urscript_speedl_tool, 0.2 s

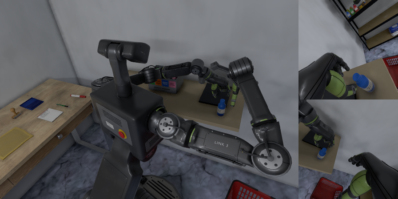R 335 534 668, 0 100 1, 66 -1 75, 96, tips 15 -12 123, 21 106 124, 4 106 125, -13 107 122, -28 104 102. L 335 663 858, 20 98 -3, -96 20 18, 26, tips 16 -18 124, 15 -75 125, 6 -43 74, -10 -40 66, -22 -39 59. Base. Camera 797, -6 60 80, 99 10 0

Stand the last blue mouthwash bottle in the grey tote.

speedl(in_tool([0.002, 0.000, 0.000, 0.00, 0.00, 0.00]), a=5) # right
rq_move(0) # right
set_thumb([0.000, 0.000, 0.000]) # right
set_index([0.000, 0.000, 0.000]) # right
set_middle([0.000, 0.000, 0.000]) # right
set_ring([0.000, 0.000, 0.000]) # right
set_little([0.000, 0.000, 0.000]) # right
speedl(in_tool([0.032, -0.027, 0.037, 0.04, 0.04, -0.05]), a=5) # left
rq_move(186) # left
set_thumb([0.000, 0.000, 0.000]) # left
set_index([0.000, 0.000, 0.000]) # left
set_middle([0.000, 0.000, 0.000]) # left
set_ring([0.000, 0.000, 0.000]) # left
set_little([0.000, 0.000, 0.000]) # left
set_base([0.000, 0.000, 0.00])
